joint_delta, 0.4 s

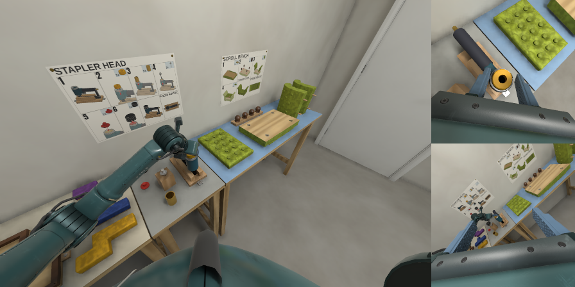R joints 140 131 -53 138 -44 89 31, 172 -354 515, 88 37 -30, 23 -88 -41, 110. L joints 44 22 -46 101 -153 83 34, 565 79 175, 59 -17 -79, -28 -96 0, 49. Torso joints 473. Base. Head -3 40. Camera 114 -4 591, 77 -4 -64, -5 -100 0

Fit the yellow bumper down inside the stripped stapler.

R500501500501500500500500 L579464499421594607482460
